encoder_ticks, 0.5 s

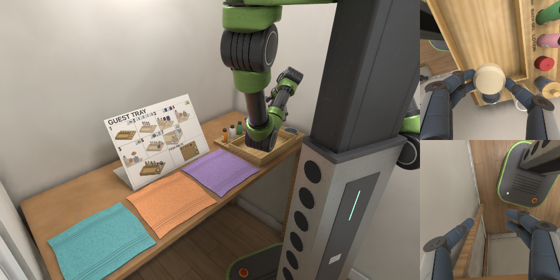R joints 9 -51 133 -38 -65 -108, 167 -298 -13, 0 0 -100, -34 94 0, 55, tips 0 -37 146, 12 36 147, -12 36 147. L joints -54 19 102 -32 -95 -136, 425 -160 138, 0 0 -100, 100 1 0, 46, tips 0 32 145, 12 -33 147, -12 -30 146. Torso joints 638. Base. Camera -519 574 677, 81 -32 -50, -38 -93 -2
2148,1462,3565,1613,1304,823,55,0,-37,146,12,36,147,-12,36,147,1430,2263,3212,1686,971,505,46,0,32,145,12,-33,147,-12,-30,146,638,0,0,2048

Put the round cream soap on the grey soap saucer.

2148,1462,3565,1614,1304,823,55,0,-37,146,12,36,146,-12,36,146,1379,2394,2969,1702,1082,544,32,0,22,143,12,-24,145,-12,-24,145,638,0,0,2048
